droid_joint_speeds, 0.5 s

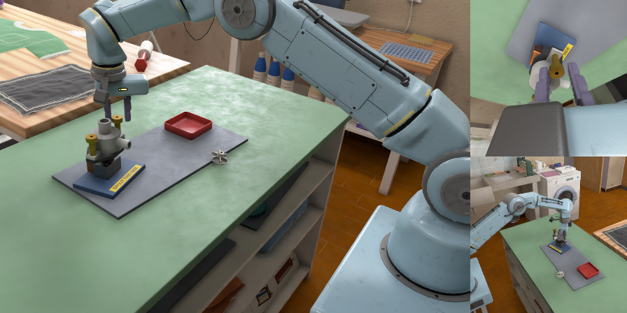R joints -7 59 -5 56 -17 77 20, 734 53 138, 0 0 -100, -64 -77 0, 28. Torso joints 480. Base. Camera 72 658 586, 43 -74 -52, -84 -54 9

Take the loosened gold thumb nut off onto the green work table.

[-0.12, 0.05, -0.40, -0.05, 0.35, 0.07, 1.75, 0.61, 0.001, 0.000, 0.000, 0.000]
